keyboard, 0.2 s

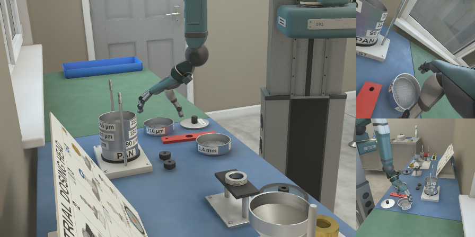R -77 426 1261, -7 100 1, -97 -7 24, 96, tips 15 -24 116, 21 118 116, 4 119 118. Base. Camera 494, -1 33 94, 100 4 0

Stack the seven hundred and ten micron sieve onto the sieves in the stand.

> f4
